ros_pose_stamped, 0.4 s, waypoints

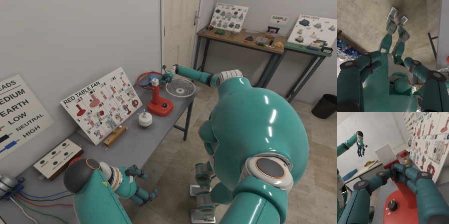R 412 -459 173, 48 88 0, 79 -43 -43, 3, tips 0 -9 145, 12 9 146, -12 13 146. L 384 220 257, -50 -24 -83, 51 -86 -6, 46, tips 0 32 145, 12 -31 147, -12 -31 147. Base. Camera 318 407 796, 2 -70 -71, -100 -5 2
right_pose: {position: {x: 0.4124, y: -0.4590, z: 0.1732}, orientation: {x: -0.672, y: -0.216, z: -0.515, w: 0.486}}
right_gripper: {position: 0.0028}
right_thumb: {thumb_x: 0.0000, thumb_y: -0.0087, thumb_z: 0.1448}
right_index: {index_x: 0.0115, index_y: 0.0092, index_z: 0.1461}
right_middle: {middle_x: -0.0115, middle_y: 0.0130, middle_z: 0.1460}
left_pose: {position: {x: 0.3837, y: 0.2201, z: 0.2574}, orientation: {x: 0.920, y: 0.262, z: -0.288, w: 0.048}}
left_gripper: {position: 0.0460}
left_thumb: {thumb_x: 0.0000, thumb_y: 0.0322, thumb_z: 0.1454}
left_index: {index_x: 0.0115, index_y: -0.0307, index_z: 0.1469}
left_middle: {middle_x: -0.0115, middle_y: -0.0312, middle_z: 0.1469}
base: {forward: 0.0000, left: 0.0000, turn_left: 0.000}

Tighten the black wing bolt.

right_pose: {position: {x: 0.4139, y: -0.4599, z: 0.1741}, orientation: {x: -0.701, y: 0.092, z: -0.257, w: 0.659}}
right_gripper: {position: 0.0000}
right_thumb: {thumb_x: 0.0000, thumb_y: 0.0153, thumb_z: 0.1307}
right_index: {index_x: 0.0115, index_y: -0.0096, index_z: 0.1363}
right_middle: {middle_x: -0.0115, middle_y: -0.0058, middle_z: 0.1377}
left_pose: {position: {x: 0.3837, y: 0.2200, z: 0.2574}, orientation: {x: 0.920, y: 0.262, z: -0.288, w: 0.048}}
left_gripper: {position: 0.0465}
left_thumb: {thumb_x: 0.0000, thumb_y: 0.0327, thumb_z: 0.1453}
left_index: {index_x: 0.0115, index_y: -0.0312, index_z: 0.1468}
left_middle: {middle_x: -0.0115, middle_y: -0.0317, middle_z: 0.1468}
